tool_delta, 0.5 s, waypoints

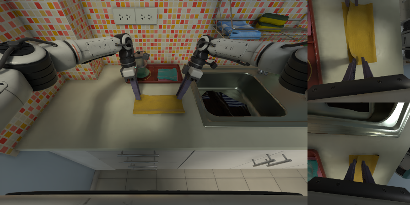R 138 436 410, -30 93 -22, -5 -25 -97, 22. L -83 436 406, 16 96 -24, 5 -25 -97, 22. Base. Head 0 50. Camera 471, 0 77 64, 100 0 0

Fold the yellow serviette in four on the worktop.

R494501485502500500500 L501501485502499499499 B500500500
